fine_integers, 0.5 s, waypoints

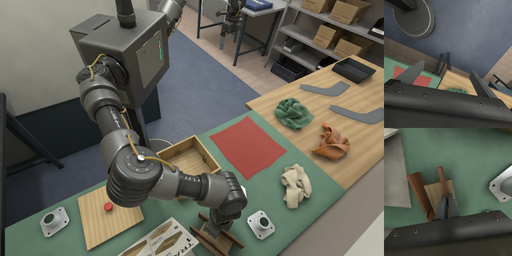R 563 -457 889, 0 1 -100, 29 96 1, 5. L 400 380 1153, 0 0 -100, 46 89 0, 110. Base. Camera 510 -648 1639, -18 62 -77, 95 31 4
56325,-45727,88932,-4677,-31050,-104,476,39981,38031,115311,7382,30514,69,11000,0,0,0

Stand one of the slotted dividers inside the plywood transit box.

55670,-44698,95325,-2985,-31267,-117,26,40012,38057,115265,13334,28427,60,11000,17,0,-1
